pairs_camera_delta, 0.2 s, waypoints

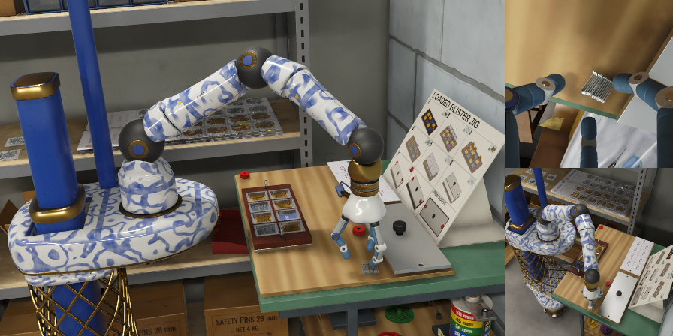R 244 186 1348, 5 92 39, 100 -2 -8, 55, tips 0 -36 147, 31 18 147, -31 18 146. Base. Camera 766, -6 -92 -39

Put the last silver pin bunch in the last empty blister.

position x=+1 y=+10 z=+4 rotation rx=-0.2 ry=-0.1 rz=-0.3 grip=+1 thumb thumb_x=+0 thumb_y=+0 thumb_z=+0 index index_x=+0 index_y=+0 index_z=+0 middle middle_x=+0 middle_y=+0 middle_z=+0 | base forward=+0 left=+0 turn_left=+0.0
